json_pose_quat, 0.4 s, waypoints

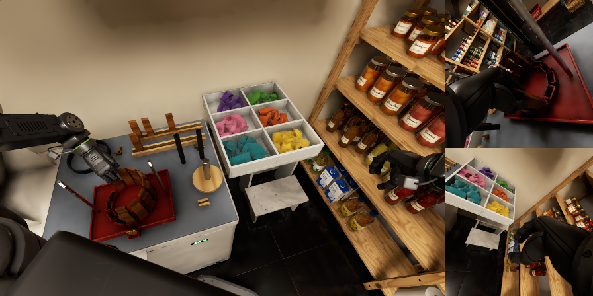R 454 -259 302, -1 1 -100, 99 17 -1, 26, tips 13 20 105, 19 59 105, 5 59 105, -8 34 56, -18 32 50. L 333 472 126, 10 -8 -99, 45 89 -3, 9, tips 12 -27 104, 20 -49 106, 4 -48 106, -8 -36 47, -18 -35 42. Base. Head 17 52. Camera 124 23 719, 58 18 -79, 29 -96 0
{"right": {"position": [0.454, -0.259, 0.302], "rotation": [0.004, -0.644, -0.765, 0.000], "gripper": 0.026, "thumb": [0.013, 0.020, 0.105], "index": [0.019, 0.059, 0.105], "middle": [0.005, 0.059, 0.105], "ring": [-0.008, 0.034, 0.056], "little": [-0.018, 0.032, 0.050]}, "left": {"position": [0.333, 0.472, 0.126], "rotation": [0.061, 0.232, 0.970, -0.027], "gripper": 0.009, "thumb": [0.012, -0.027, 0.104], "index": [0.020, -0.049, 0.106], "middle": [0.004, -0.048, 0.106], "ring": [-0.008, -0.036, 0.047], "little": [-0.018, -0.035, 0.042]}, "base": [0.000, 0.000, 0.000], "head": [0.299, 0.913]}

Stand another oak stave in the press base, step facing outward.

{"right": {"middle": [0.005, 0.058, 0.105], "ring": [-0.008, 0.034, 0.055], "little": [-0.018, 0.033, 0.050]}, "left": {"position": [0.333, 0.472, 0.124], "rotation": [0.061, 0.230, 0.971, -0.027], "gripper": 0.010, "thumb": [0.012, -0.026, 0.104], "index": [0.019, -0.050, 0.106], "middle": [0.005, -0.049, 0.106], "little": [-0.018, -0.034, 0.044]}, "base": [0.000, 0.000, -0.001], "head": [0.297, 0.913]}
